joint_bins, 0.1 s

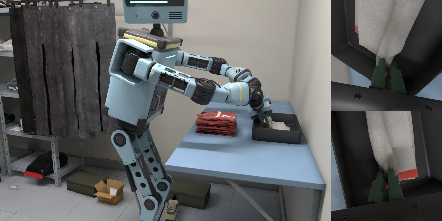R joints 84 -1 -79 52 59 -55 -41, 634 76 891, 40 34 -85, 90 2 43, 8. L joints 93 31 -96 75 51 -74 -31, 634 268 893, 40 31 -86, -91 0 -42, 8. Torso joints 483. Base. Camera 579 -1554 1361, -28 93 -25, 96 29 0

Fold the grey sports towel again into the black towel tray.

128 128 129 127 130 127 127 10 127 127 128 127 130 128 126 9 128 128 128 128
